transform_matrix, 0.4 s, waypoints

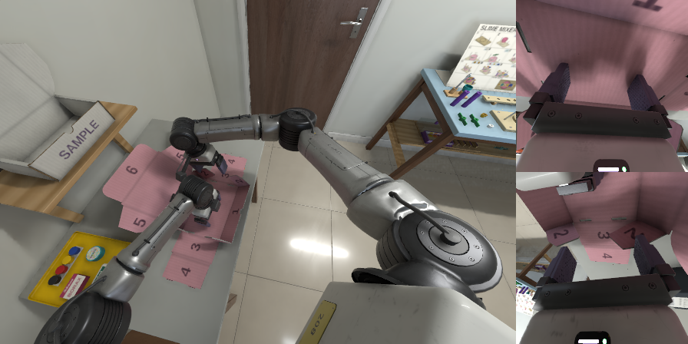R 566 -199 103, -21 -12 -97, 85 46 -24, 94. L 483 -95 15, 0 0 -100, 44 -90 0, 94. Base. Camera 206 -51 641, 34 -39 -85, -75 -66 0
right matrix: -0.478 0.853 -0.210 0.566 0.878 0.462 -0.123 -0.199 -0.008 -0.244 -0.970 0.103; gripper: 0.094
left matrix: 0.897 0.441 0.001 0.483 0.441 -0.897 0.000 -0.095 0.001 0.001 -1.000 0.015; gripper: 0.094
base: 0.000 0.000 0.000

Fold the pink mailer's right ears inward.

right matrix: -0.475 0.849 -0.233 0.526 0.880 0.457 -0.130 -0.220 -0.004 -0.267 -0.964 0.084
left matrix: 0.897 0.441 0.003 0.480 0.441 -0.897 0.004 -0.093 0.004 -0.003 -1.000 0.004
